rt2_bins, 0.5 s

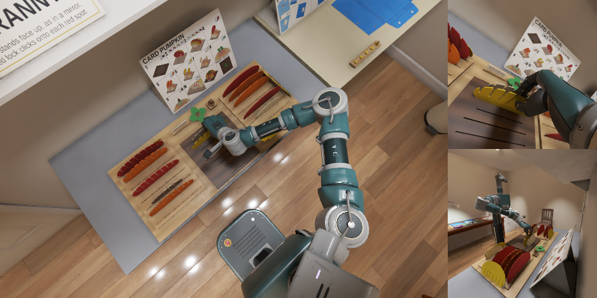R 579 -154 125, 23 0 -97, 97 -11 23, 16, tips 15 31 124, 24 63 125, 7 62 125, -10 40 63, -22 40 57. Base. Camera 271 44 1082, 20 -19 -96, -65 -76 1

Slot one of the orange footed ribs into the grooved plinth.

0 115 177 166 128 137 133 212 128 128 128 128 128 128 128 128 128 128 127 129 128 128 129 128 128 128
